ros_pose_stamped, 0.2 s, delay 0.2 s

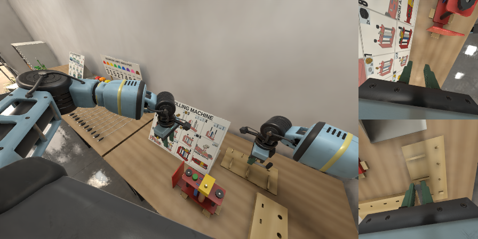R 519 -195 117, 2 1 -100, 96 -28 1, 17. L 457 183 173, 0 0 -100, -95 30 0, 30. Base. Camera 136 26 616, 72 24 -65, 31 -95 0
right_pose: {position: {x: 0.5188, y: -0.1953, z: 0.1166}, orientation: {x: 0.800, y: 0.600, z: 0.009, w: 0.001}}
right_gripper: {position: 0.0168}
left_pose: {position: {x: 0.4567, y: 0.1829, z: 0.1728}, orientation: {x: -0.591, y: 0.807, z: 0.001, w: 0.000}}
left_gripper: {position: 0.0305}
base: {forward: 0.0000, left: 0.0000, turn_left: 0.000}

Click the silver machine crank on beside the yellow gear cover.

right_pose: {position: {x: 0.4395, y: -0.1203, z: 0.1657}, orientation: {x: 0.803, y: 0.596, z: 0.009, w: 0.001}}
right_gripper: {position: 0.0084}
left_pose: {position: {x: 0.4569, y: 0.1830, z: 0.1728}, orientation: {x: -0.591, y: 0.807, z: 0.000, w: 0.000}}
base: {forward: 0.0001, left: 0.0000, turn_left: 0.000}
